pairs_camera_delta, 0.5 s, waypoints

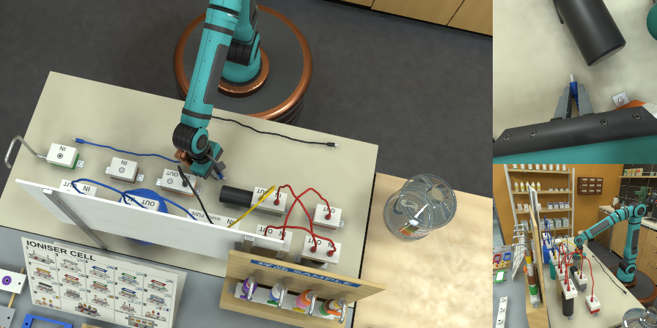R -93 33 1784, 31 49 82, -47 82 -32, 12. Base. Camera 2494, 5 -33 -94

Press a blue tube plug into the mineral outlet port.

position x=-2 y=-12 z=-34 rotation rx=-8.9 ry=-9.6 rz=+2.2 grip=-12 | base forward=-1 left=+0 turn_left=+0.0
